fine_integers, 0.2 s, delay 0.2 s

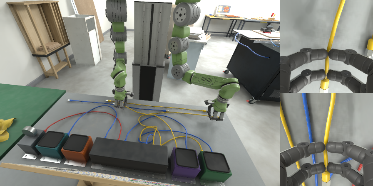R 305 -145 30, -2 0 -100, 99 -10 -2, 0, tips 19 -9 131, 18 7 132, -18 8 131, -18 -9 132. L 314 463 32, 0 0 -100, -100 0 0, 0, tips 19 10 131, 18 -6 132, -18 -8 132, -18 8 131. Base. Camera 947 52 662, -79 -9 -61, -13 99 3
30549,-14521,3049,-23215,-20925,188,14,1867,-887,13145,1842,728,13156,-1842,760,13139,-1842,-898,13181,31403,46331,3155,-22217,22182,37,6,1862,984,13113,1842,-622,13179,-1842,-816,13154,-1842,846,13131,0,0,0

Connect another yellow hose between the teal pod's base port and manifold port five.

32645,-17877,5545,-21617,-22575,223,0,1865,-35,12583,1842,-689,12292,-1842,-550,12252,-1842,533,12307,33210,41150,7820,-20852,23365,-279,0,1862,-16,12513,1842,879,12178,-1842,783,12155,-1842,-654,12231,0,-11,0
